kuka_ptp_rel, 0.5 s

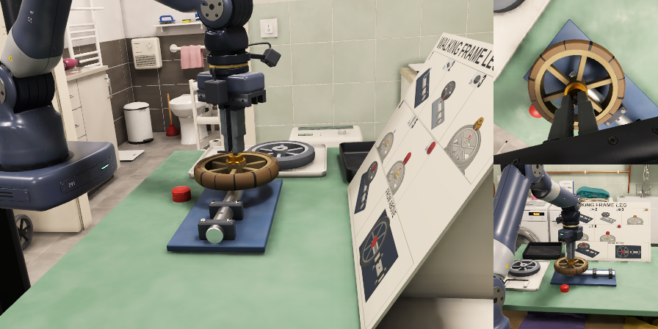R joints 10 44 69 0 69 -79, 579 -89 955, -2 1 -100, 93 -37 -2, 9. Torso joints 497. Base. Camera 869 -825 1170, -33 89 -30, 94 32 -7

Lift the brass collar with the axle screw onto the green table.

PTP_REL {A1 0.01, A2 0.11, A3 -0.12, A4 -0.01, A5 0.05, A6 -0.04}
GRIP(41.6)
